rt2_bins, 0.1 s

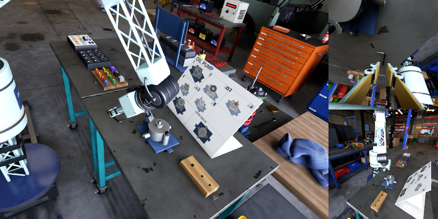R 488 -433 54, -15 69 -71, -98 -21 0, 27. Base. Camera 197 -1081 631, 53 60 -61, 81 -56 16

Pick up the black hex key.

0 128 130 126 128 128 128 216 128 128 128
